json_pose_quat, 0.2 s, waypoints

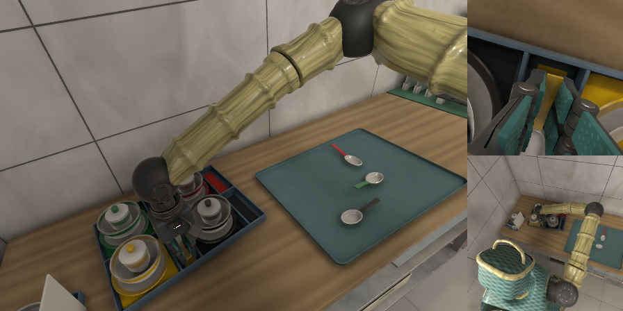R 678 99 34, 0 0 -100, 4 100 0, 12. Base. Camera 299 162 559, 68 -43 -59, -60 -79 -11
{"arm": {"position": [0.678, 0.099, 0.034], "rotation": [0.001, -0.019, -1.000, -0.002], "gripper": 0.012}, "base": [0.000, 0.000, 0.000]}

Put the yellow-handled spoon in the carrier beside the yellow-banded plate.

{"arm": {"position": [0.678, 0.099, 0.033], "gripper": 0.022}}
